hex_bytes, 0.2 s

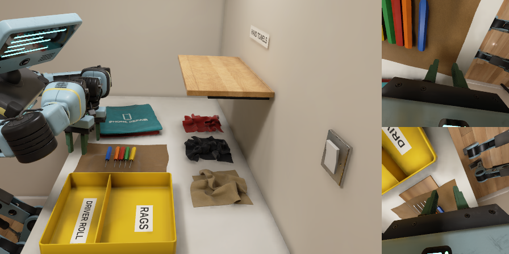R -351 554 1035, -1 100 -1, -98 -1 18, 37. L -355 599 1231, 0 100 1, -99 0 -11, 32. Base. Camera 661, 2 40 92, 100 -5 0

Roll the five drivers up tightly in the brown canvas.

70184E8C07F27F3672AFE7B285B829800800800B53800800800
